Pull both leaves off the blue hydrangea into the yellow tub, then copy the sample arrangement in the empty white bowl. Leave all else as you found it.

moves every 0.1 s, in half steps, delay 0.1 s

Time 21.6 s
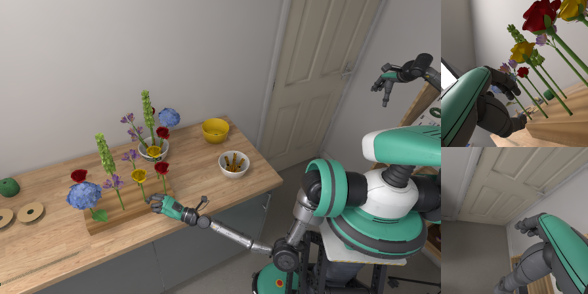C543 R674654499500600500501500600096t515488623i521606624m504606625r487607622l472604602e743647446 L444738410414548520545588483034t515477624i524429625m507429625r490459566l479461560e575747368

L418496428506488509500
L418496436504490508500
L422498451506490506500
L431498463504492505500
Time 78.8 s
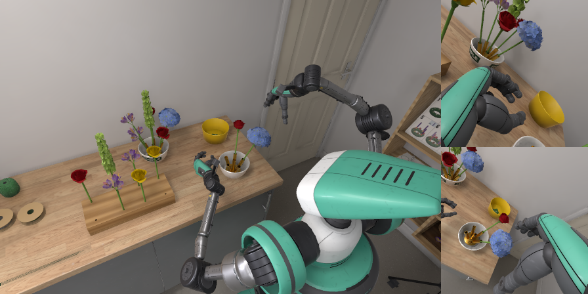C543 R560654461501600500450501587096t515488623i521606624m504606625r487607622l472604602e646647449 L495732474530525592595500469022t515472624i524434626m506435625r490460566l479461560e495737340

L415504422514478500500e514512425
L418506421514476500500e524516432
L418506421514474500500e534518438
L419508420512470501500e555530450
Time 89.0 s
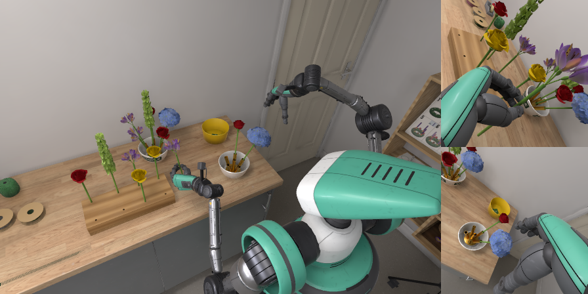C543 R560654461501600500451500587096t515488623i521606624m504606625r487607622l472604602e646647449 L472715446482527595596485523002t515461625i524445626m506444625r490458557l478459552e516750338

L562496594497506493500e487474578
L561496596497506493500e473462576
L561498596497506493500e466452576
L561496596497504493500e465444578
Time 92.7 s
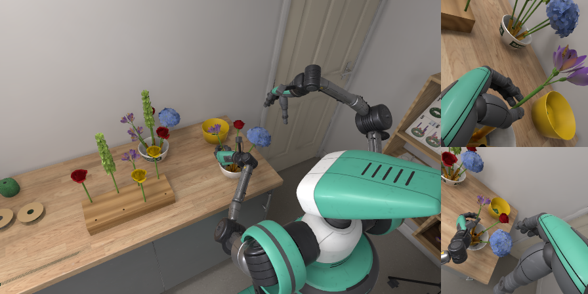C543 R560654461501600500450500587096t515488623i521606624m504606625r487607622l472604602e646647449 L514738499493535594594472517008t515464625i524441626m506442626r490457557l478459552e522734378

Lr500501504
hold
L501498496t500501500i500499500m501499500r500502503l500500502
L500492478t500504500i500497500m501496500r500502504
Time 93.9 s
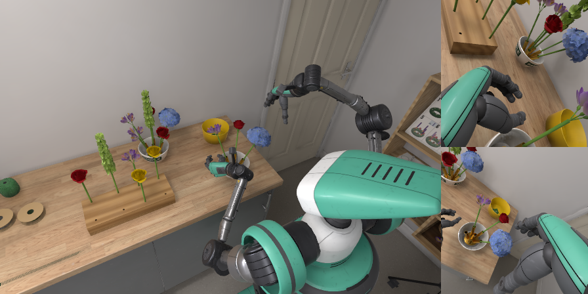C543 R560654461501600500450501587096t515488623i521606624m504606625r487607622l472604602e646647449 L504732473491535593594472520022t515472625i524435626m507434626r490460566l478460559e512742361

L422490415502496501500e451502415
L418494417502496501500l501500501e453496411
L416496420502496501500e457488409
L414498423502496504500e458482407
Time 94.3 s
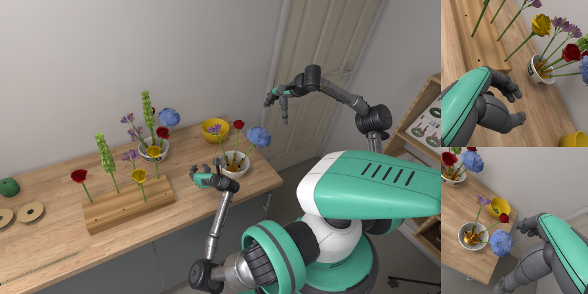C543 R560654461501600500450501587096t515488623i521606624m504606625r487607622l472604602e646647449 L488730455488534593593472522022t515472625i524435626m507434626r490460566l479461559e503742343

L412500427504496505500e461474407
L409502427504496505500e464468406
L407500431504496505500e469460410
L405502437504496508500e474456416
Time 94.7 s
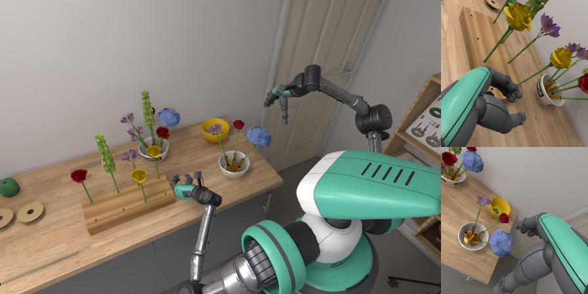C543 R560654461501600500450501587096t515488623i521606624m504606625r487607622l472604602e646647449 L469730439485532594594474524022t515472625i524435626m507434626r490460566l479461560e495737323

L403504440504496508500e494470426
L399508442504496508500e509484439
L398508444504496508500e508486448
L398508451503496509500e501480460
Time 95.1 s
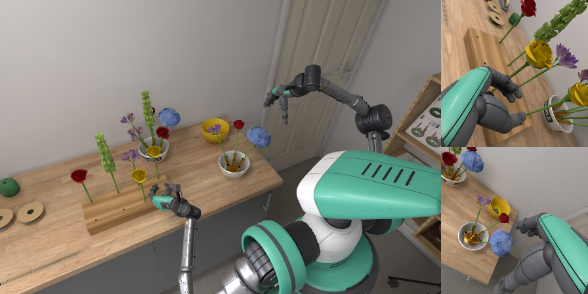C543 R560654461501600500450500587096t515488623i521606624m504606625r487607622l472604602e646647449 L449731427482528594594478525022t515472625i524435626m507434626r490460566l479461560e493731307

L397508456503496509500e507494476
L395508459505494511500e513508492
L395512463505494511500e507508500
L393512470505494511500e495500511
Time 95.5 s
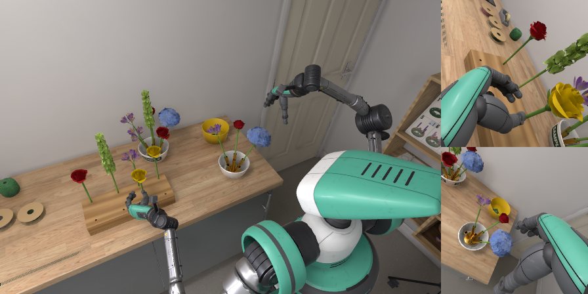C543 R560654461501600500450500587096t515488623i521606624m504606625r487607622l472604602e646647449 L427733418478523595595484526022t515472625i524435626m507434626r490460566l479461560e494729301

L391510473507494512500e488498521
L389514479506494513500e485502533
L390514485504494512500
L392514493503494509500
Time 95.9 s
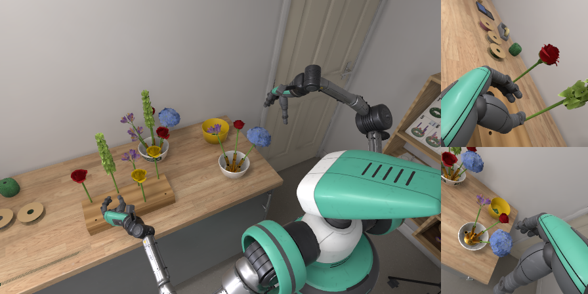C543 R560654461501600500450500587096t515488623i521606624m504606625r487607622l472604602e646647449 L404735412473517595595491529022t515472625i524435626m507434626r490460566l479461560e492728305

L393514501505492511500
L405514509503492509500
L421514517502494508500
L442508522501496506500
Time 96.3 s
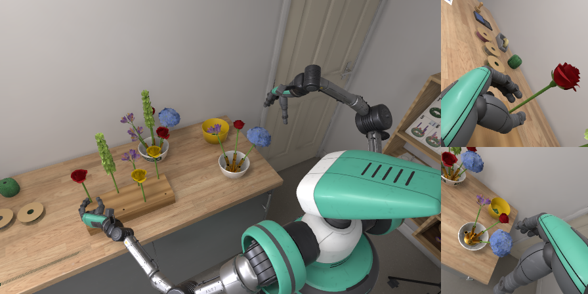C543 R560654461501600500451500587096t515488623i521606624m504606625r487607622l472604602e646647449 L382737411468512594594497533022t515472625i524435626m507434626r490460566l479461560e488729320

L465508527501498503500
L485502519501498503500
L496500509
hold
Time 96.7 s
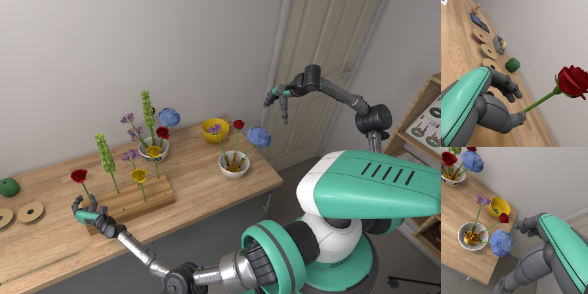C543 R560654461501600500451500587096t515488623i521606624m504606625r487607622l472604602e646647449 L375738415466511593594500534022t515472625i524435626m507434626r490460566l479461560e485728333

hold
L494500520
L488502540
L485502548
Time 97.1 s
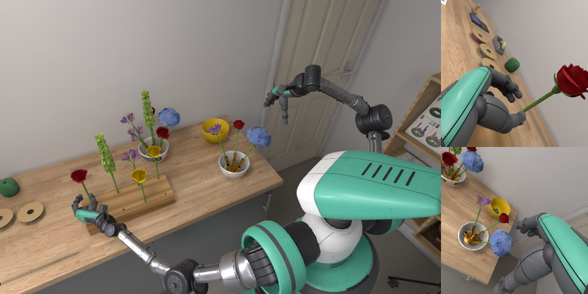C543 R560654460501600500451500587096t515488623i521606624m504606625r487607622l472604602e646647449 L374738417466510593594500534022t515472625i524435626m507434626r490460566l479461560e485728335

L489504538498500499500
L494502523
hold
hold
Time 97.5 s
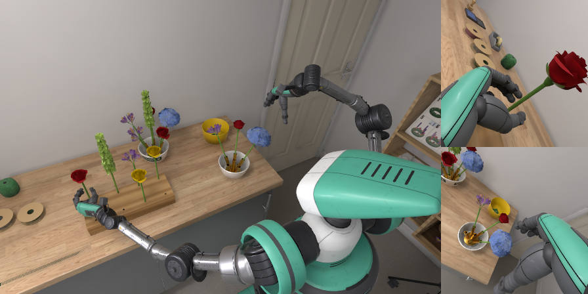C543 R560654461501600500450501587096t515488623i521606624m504606625r487607622l472604602e646647449 L372739424466511593594500535022t515472625i524435626m507434626r490460566l479461560e484724346

Lt500496500i500504500m500504500
L500500500t500494500i500506500m500506500
Lt500494500i500506500m500506500
Lt500494500i500507500m500506500
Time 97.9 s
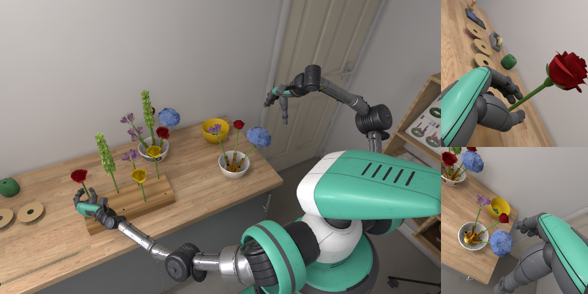C543 R560654461501600500450500587096t515488623i521606624m504606625r487607622l472604602e646647449 L372739424466511593594500535014t515468625i524439626m507439626r490460566l479461560e484724346

Lt500494500i500507500m500506500
Lt500494499i500507499m500506499
Lt500494499i500506499m500507499
Lt500498499i499502499m500502499
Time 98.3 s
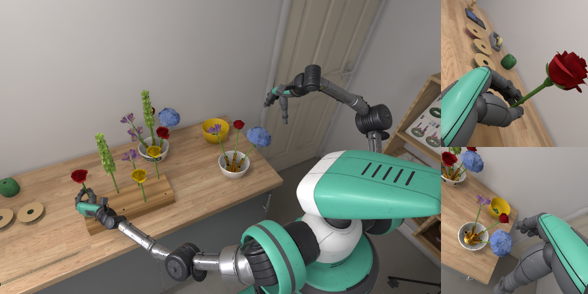C543 R560654461501600500451500587096t515488623i521606624m504606625r487607622l472604602e646647449 L372739424465511593594500535000t515461625i524447626m507446626r490460566l479461560e484724346

Lt501496499i499502499m499502499r500500498l500500498
Lt501495498m499501499r500500497
Li500502499l500500497
Lm500502499r500500497
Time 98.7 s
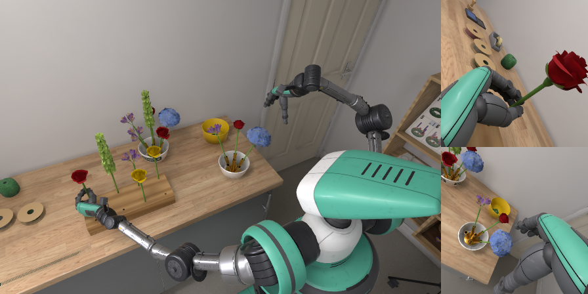C543 R560654461501600500451501587096t515488623i521606624m504606625r487607622l472604602e646647449 L372739424466511593594500535000t515460624i524448625m506447625r490460564l479461558e484724346

Lt500496499i499503500l500500498
Lt500497499i499502500
Lt500499500i500501500m500501500r500500501l500500501
Lt500501500i500500499m500499500
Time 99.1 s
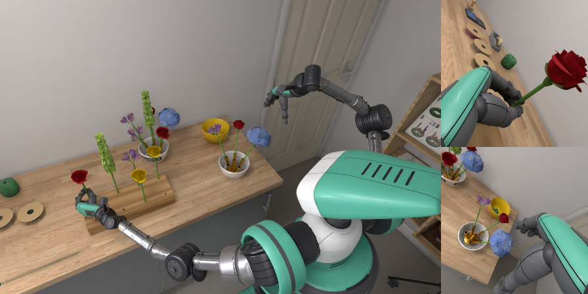C543 R560654461501600500451500587096t515488623i521606624m504606625r487607622l472604602e646647449 L372739424465511593594500535000t515460624i524448626m506447625r490460562l478460556e484724346

Lt500501500i500498499m500498500
Lt500502500i500497500m500497500
Lt500503500i500496500m500497500
Lt500506500i500493500m500494500r500500501
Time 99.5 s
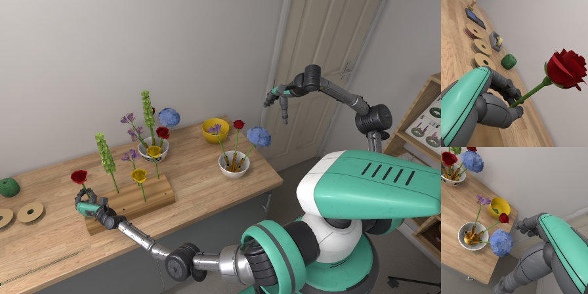C543 R560654461501600500450501587096t515488623i521606624m504606625r487607622l472604602e646647449 L372739424465511593594500535002t515462624i524446625m506444625r490460563l478460557e484724346

Lt500504500i500494500r500500502l500500501
Lt500503500
Ll501500501
L501500498i500499500l501500501
L502498494
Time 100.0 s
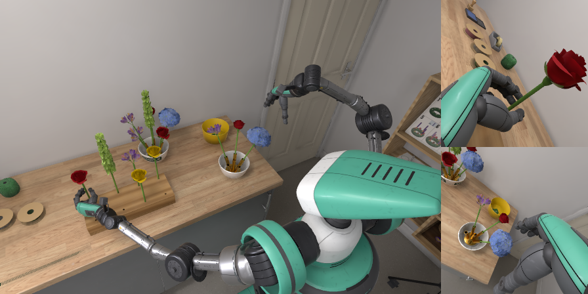C543 R560654461501600500450501587096t515488623i521606624m504606625r487607622l472604602e646647449 L372739424465511593594500535013t515467624i524439625m506439625r490460565l478460558e484724346

L502498489t500501500r500500501
L503496492
hold
hold
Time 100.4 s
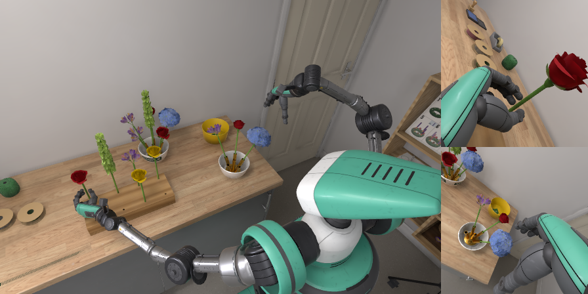C543 R560654461501600500450501587096t515488623i521606624m504606625r487607622l472604602e646647449 L372739422465511593594500535014t515468624i524439625m506439625r490460566l479460559e484725344

Lt500498500i500502500m500503500
Lt500496500i500504500m500505500
Li500504500m500505500
Lt500496500i500505500m500505500
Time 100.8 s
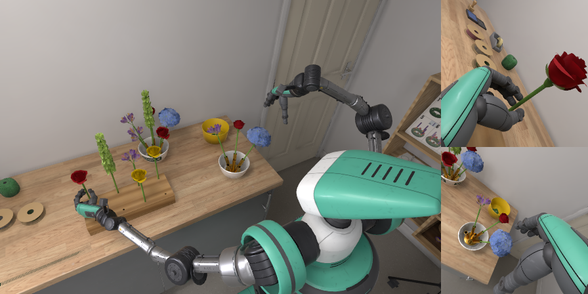C543 R560654461501600500451501587096t515488623i521606624m504606625r487607622l472604602e646647449 L373738422466511593594500535009t515465624i524441625m506442625r490460566l479460559e484725344

Lt500496500i500505500m500505500
Lt500501500i500505500m500501500
Li500505500
Lt501495498i499501499m500503498r500499499
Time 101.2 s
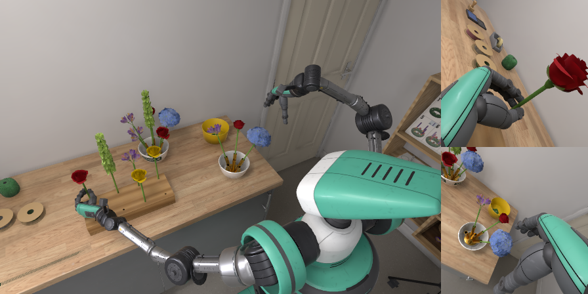C543 R560654461501600500450500587096t515488623i521606624m504606625r487607622l472604602e646647449 L373738422466511593594500535005t515465625i524446626m507445626r490460566l479460559e484725344

Lt501493498r500500497l500500498
Lm500503499
Lr500500497l500500497
hold
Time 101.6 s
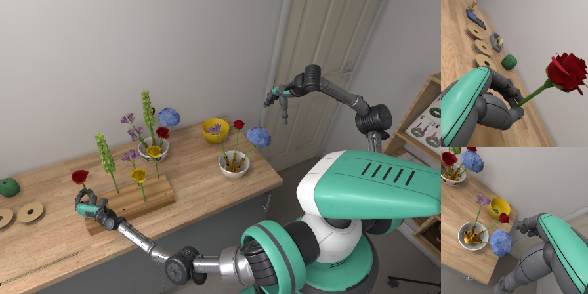C543 R560654461501600500451501587096t515488623i521606624m504606625r487607622l472604602e646647449 L373738422466511593594500535003t515463624i524446625m507445626r490460564l479460557e484725344

Lm499504499r500499498
L500496500t500494499i500502499m499505498r500499498
L500478500t500493498i499503499r500499498l500499498
L498458499t501492498r500500497
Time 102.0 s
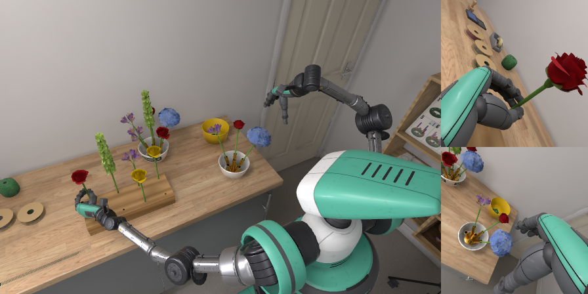C543 R560654461501600500450501587096t515488623i521606624m504606625r487607622l472604602e646647449 L373738423466511593594500535003t515463624i524446625m506446626r490459561l479460556e484724344

L498446499r500500497l501499498
L500444500r500499498l500499498
L502450501i500503499m500505497r500499498e481478471
L502460501e485480476
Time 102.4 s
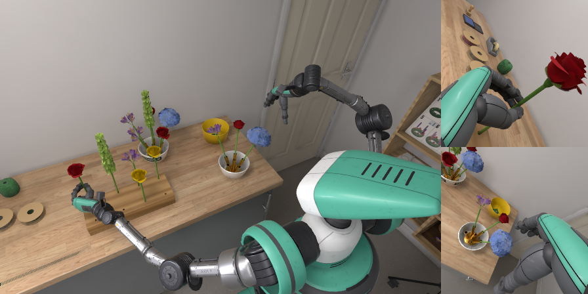C543 R560654461501600500450501587096t515488623i521606624m504606625r487607622l472604602e646647449 L372727423465511593594500535002t515463624i523446625m506446626r490459558l478459553e481722338

L500476500e492488487
Lt500493498m499504498r499499499l500500499e496494495
hold
hold
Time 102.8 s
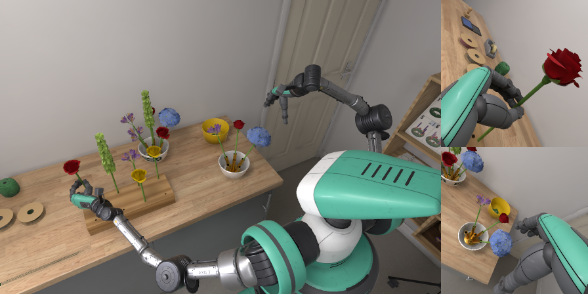C543 R560654461501600500451501587096t515488623i521606624m504606625r487607622l472604602e646647449 L373724423466512593594500535002t515463624i524446625m506446625r490458557l478459552e479719335

hold
hold
L501498498
L501496498
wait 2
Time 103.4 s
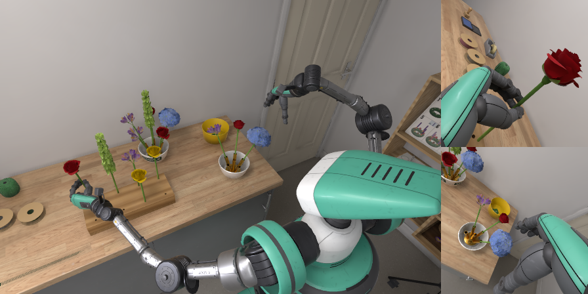C543 R560654461501600500450500587096t515488623i521606624m504606625r487607622l472604602e646647449 L373723422466511593594500535002t515463624i524446625m506446625r490458557l478459551e479719335

hold
L511490483502502501500
L527482467501506503500
L550478457501508503500
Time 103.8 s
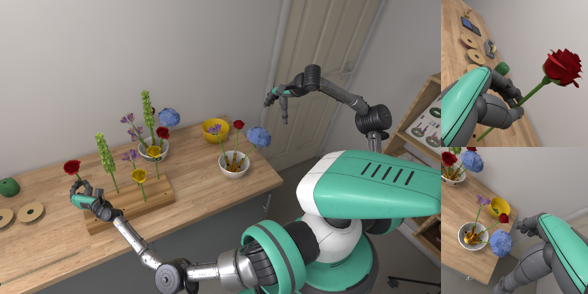C543 R560654461501600500450501587096t515488623i521606624m504606625r487607622l472604602e646647449 L374722420466511594594500534002t515463624i524446625m506446625r490458557l478459551e479719333

L569480457499510502500
L589482463499512502500t499493498m500504499
L600484468497512501500
L606490474497512501500
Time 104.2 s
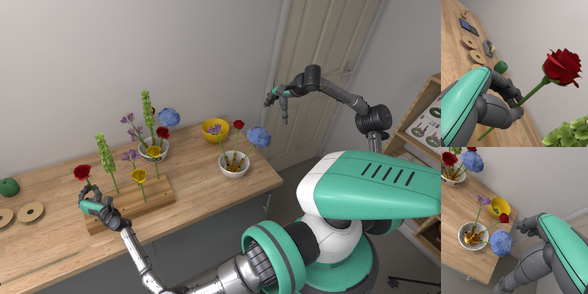C543 R560654460501600500450501587096t515488623i521606624m504606625r487607622l472604602e646647449 L390719413473512596596501527002t515463624i524446625m506446625r490458557l478459551e482720313

L607490480499512502500
L609494488499512502500
L609496496499514502500
L609498503499516502500
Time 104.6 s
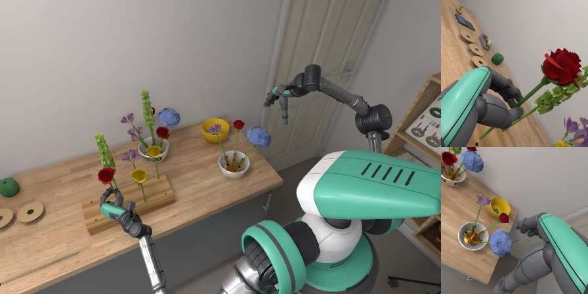C543 R560654461501600500451501587096t515488623i521606624m504606625r487607622l472604602e646647449 L413718410481514597598502519002t514463624i524446625m506446626r490458557l478459551e490721298

L608498507501516503500e536510464
L607498513499516504500
L606498518499516504500
L606498525501516503500e528518487
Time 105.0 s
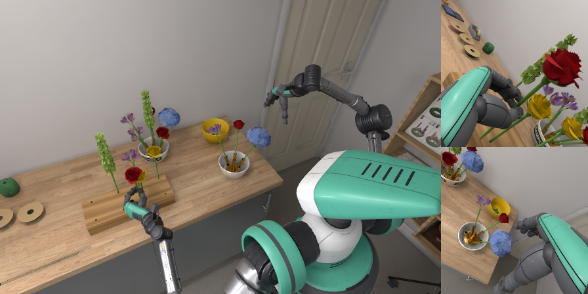C543 R560654461501600500450501587096t515488623i521606624m504606625r487607622l472604602e646647449 L436718412492514599600504508002t514463624i524446625m506446626r490458557l478459551e497724290

L605500529502518504500e523518494
L603500533502518504500e521518502
L603500537502518504500e517522507
L599498542504520505500e513524516
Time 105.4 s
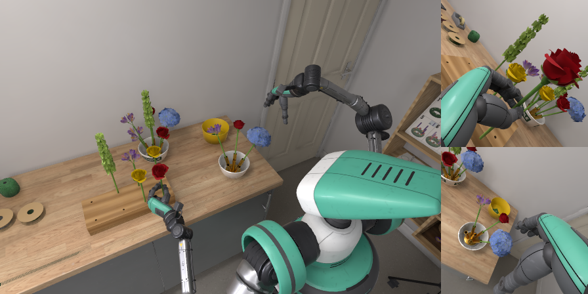C543 R560654461501600500450501587096t515488623i521606624m504606625r487607622l472604602e646647449 L458718419503513599600506496002t514463624i524446625m506446626r490458557l478459551e503728289

L600500545503520507500e510526521
L598500548504520508500e507526529
L597500553506522506500
L594500553506522506500
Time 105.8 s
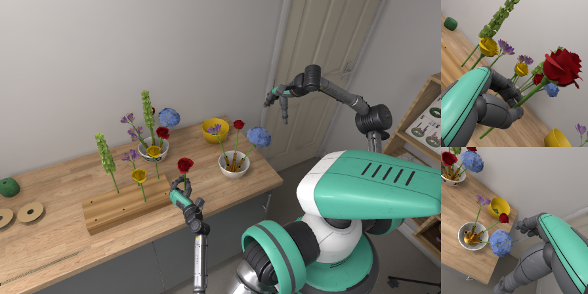C543 R560654461501600500451500587096t515488623i521606624m504606625r487607622l472604602e646647449 L480718428516510598598511483002t514463624i524446625m506446626r490458557l478459551e505733294

L593498555506522506500
L591498558506522509500e503528553
L592498561506522509500e503526557
L590500563508522510500e507526562
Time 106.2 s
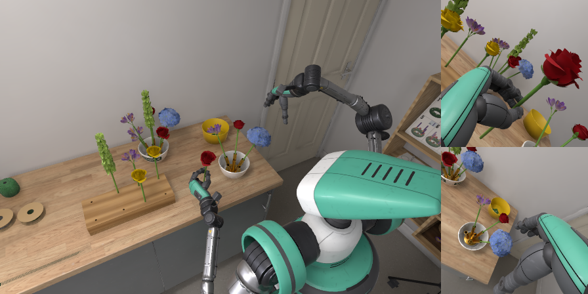C543 R560654461501600500451500587096t515488623i521606624m504606625r487607622l472604602e646647449 L500717440530508595593518469002t514463624i524446625m506446626r490458557l478459551e507740304

L589500564509522508500i499502500m500505497
L588500566509524508500
L587500568508524510500
L585502567509524511500
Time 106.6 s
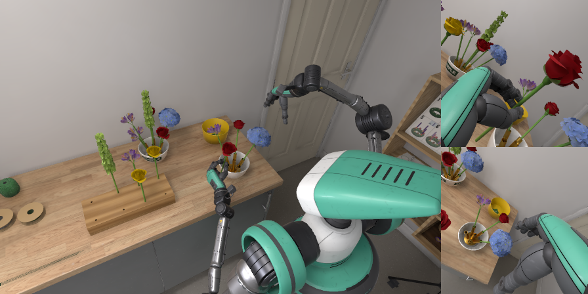C543 R560654461501600500451500587096t515488623i521606624m504606625r487607622l472604602e646647449 L519717453545504589586526456002t514463624i523446626m506447625r490458557l478459551e509746318

L582502564509522511500
L572504558511522509500e516508563
L558508550509518508500
L538516540506514506500
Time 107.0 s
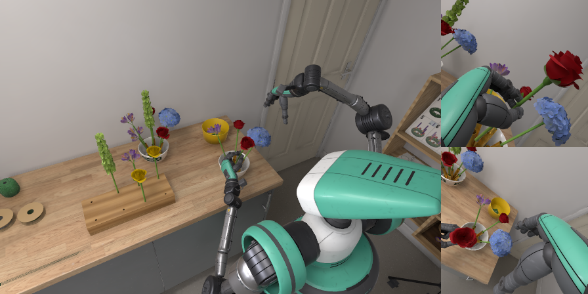C543 R560654461501600500451500587096t515488623i521606624m504606625r487607622l472604602e646647449 L536717466558502581575536445002t514463624i523446626m506447625r490458557l478459551e514749332

L523518527504512505500
L508512513
L502504504
hold
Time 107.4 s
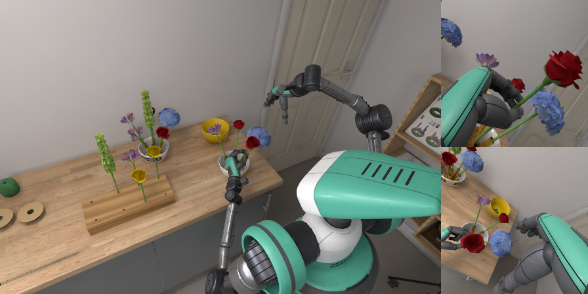C543 R560654461501600500450500587096t515488623i521606624m504606625r487607622l472604602e646647449 L540720471563501577571540441002t514463624i523446626m506447625r490458557l478459551e516750338

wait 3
L498500499
hold
L500500500
L500500500
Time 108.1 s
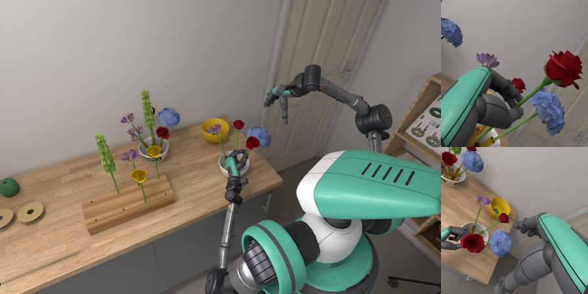C543 R560654461501600500451500587096t515488623i521606624m504606625r487607622l472604602e646647449 L540720471563502577571540441002t514463624i523446626m506447625r490458557l478459551e516750338

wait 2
L510502499
L518504498501500498500
L517504497
hold
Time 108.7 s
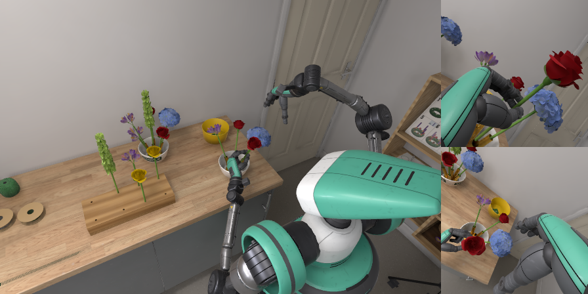C543 R560654461501600500451501587096t515488623i521606624m504606625r487607622l472604602e646647449 L543721470563501577571539442002t514463624i523446626m506447625r490458557l478459551e518751338

hold
hold
L498504503501502498500
L497510505
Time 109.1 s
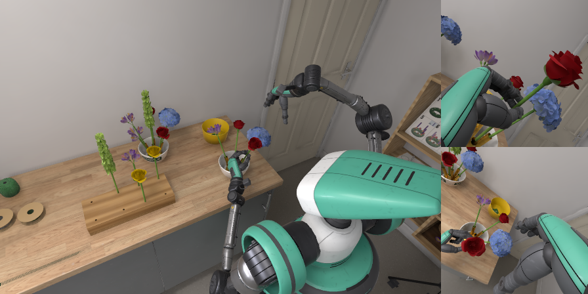C543 R560654461501600500450501587096t515488623i521606624m504606625r487607622l472604602e646647449 L543721470563501577571539442002t514463624i523446626m506447625r490458557l478459551e520751338

L497522508
L497530508
L498522506
Lt499493498i500503499m500504499
